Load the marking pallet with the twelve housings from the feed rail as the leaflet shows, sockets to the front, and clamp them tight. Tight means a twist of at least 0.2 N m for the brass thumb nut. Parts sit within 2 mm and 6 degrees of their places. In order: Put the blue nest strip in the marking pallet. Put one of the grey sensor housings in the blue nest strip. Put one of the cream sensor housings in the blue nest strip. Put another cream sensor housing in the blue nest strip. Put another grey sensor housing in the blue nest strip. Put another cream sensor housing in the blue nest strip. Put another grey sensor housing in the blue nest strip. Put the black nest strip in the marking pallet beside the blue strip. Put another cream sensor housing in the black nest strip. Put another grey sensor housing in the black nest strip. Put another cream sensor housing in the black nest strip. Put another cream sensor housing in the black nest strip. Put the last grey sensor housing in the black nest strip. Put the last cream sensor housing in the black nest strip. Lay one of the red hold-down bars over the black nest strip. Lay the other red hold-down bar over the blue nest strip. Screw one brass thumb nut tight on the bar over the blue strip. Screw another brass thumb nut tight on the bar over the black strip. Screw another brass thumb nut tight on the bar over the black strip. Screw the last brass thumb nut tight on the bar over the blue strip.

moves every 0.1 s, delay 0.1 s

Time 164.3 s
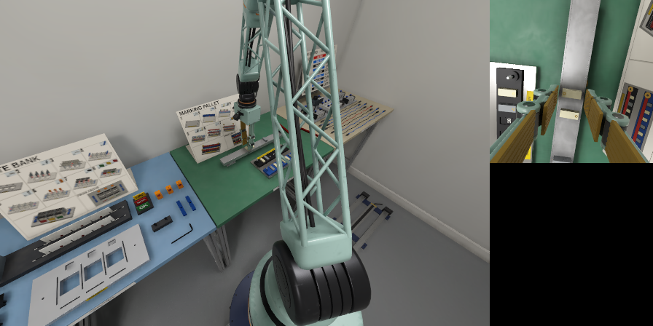C546 R503658445501600499440501580045e515478377

R500508500
hold
R500501500
hold
hold
hold
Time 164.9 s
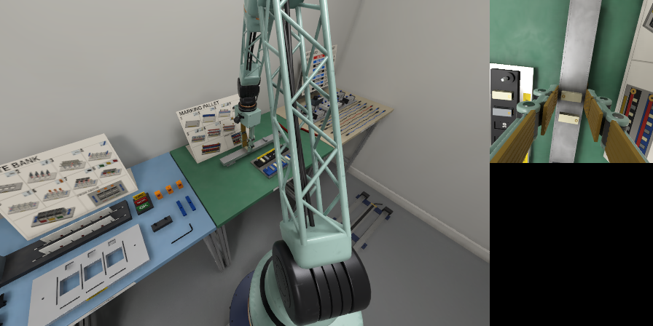C546 R503662445500600500440500580045e515480379

R500500500500500500481
hold
hold
hold
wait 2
R500499500
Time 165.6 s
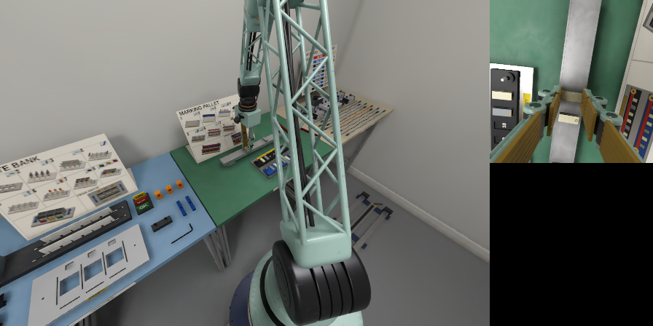C546 R503662445500600500440500580033e515480379

R500495500500500500504
R500490500
R501485500500499500500
R502483499500496500500
R505488498499487500500
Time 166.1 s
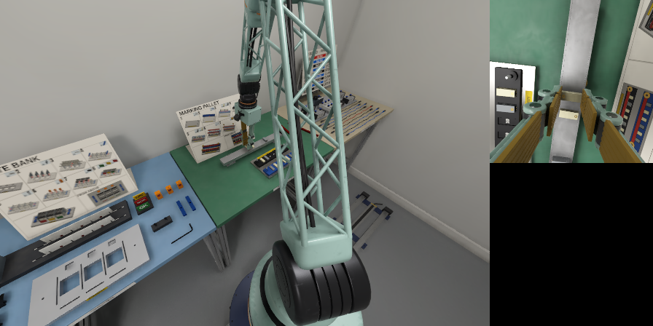C546 R503657445500600501439500579033e516478376

R509496497499476500500
R512501497499467500500
R514500495500463500500
R515499495500461500500
R515500495500461499500
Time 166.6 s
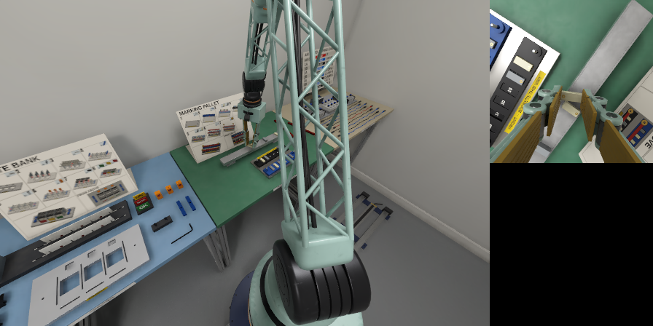C546 R509655443499600500408499539033e519476374

R515500495500461499500
R515500494500460499500
R515500494500460500500
R515501495500460499500
R515500495499461499500
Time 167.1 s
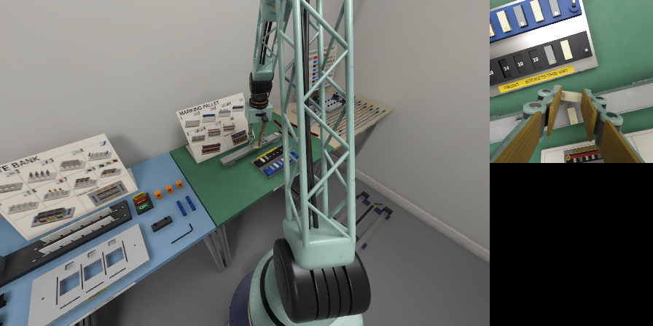C546 R517655440500600500405500468033e524474373

R515499495499460499500
R515500495500460500500
R515500495500460500500
R515500495500461499500
R515500495500461499500
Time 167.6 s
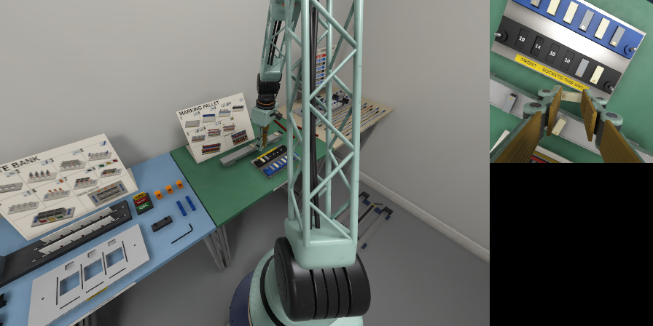C546 R524655438500600500450500413033e528473372

R514500495500460499500
R515500495500460500500
R515500495500460499500
R515500495499461499500
R514500495499461499500
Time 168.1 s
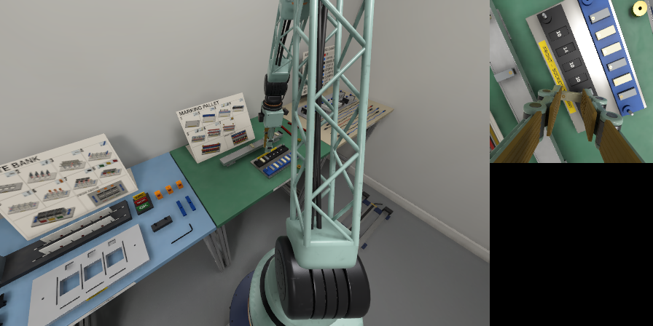C546 R532655435500600501521501402033e533472370

R513504496500467500500
R509509497500475500500
R505516498500486500500
R502521499500494499500
R501519500
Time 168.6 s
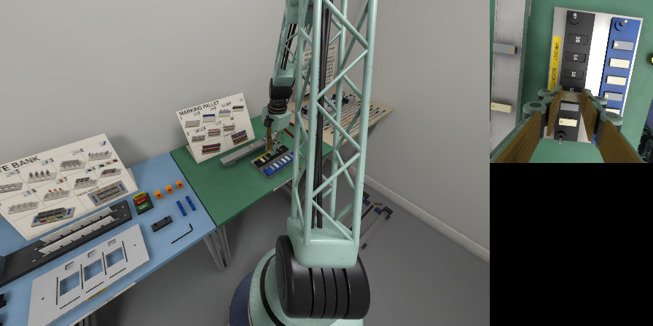C546 R537660433500600500562500421033e536473372

R500512500
R500504500
hold
hold
R500501500
R500502501500499500500
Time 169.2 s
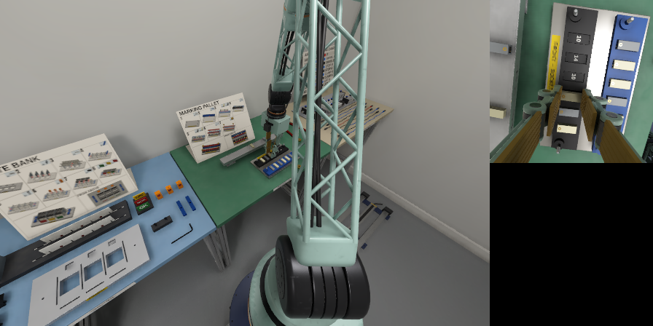C546 R537664433500600500562500421033e536476376

R501504501
R501504500
R500504500
hold
R500501500
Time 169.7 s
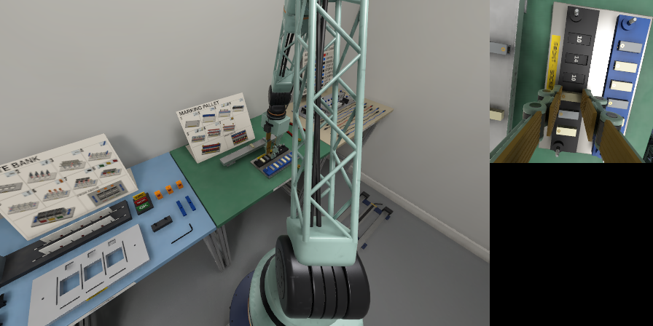C546 R537666434500600500563500422033e536478377

R500501500
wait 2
R500501500500500501512
hold
R500501500500500500500
hold
